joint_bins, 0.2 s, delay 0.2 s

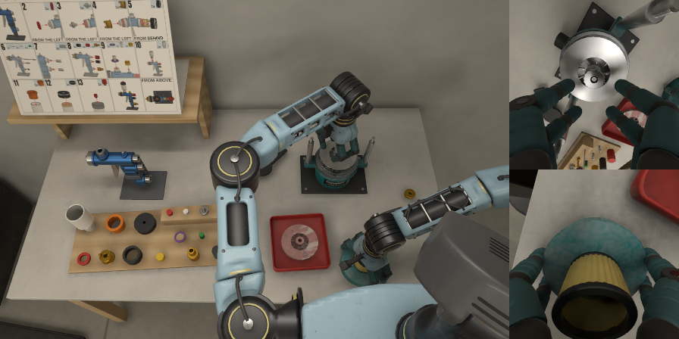R joints 91 20 -118 125 74 -67 78, 279 -34 24, 0 0 -100, 87 50 0, 104, tips 20 -59 131, 19 61 131, -19 62 131, -19 -59 132. L joints 93 13 -94 69 -86 88 -93, 542 38 162, 0 0 -100, -85 -53 0, 44, tips 19 31 130, 19 -30 131, -19 -23 130, -19 23 130. Torso joints 651. Base. Camera -10 200 1032, 49 5 -87, 2 -100 -4

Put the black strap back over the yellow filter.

139 133 142 124 150 120 112 203 128 128 128 128 128 128 128 128 128 128 128 128 134 131 129 126 132 134 179 130 128 128 128 128 128 128 128 128 128 128 128 128 128 128 128 128
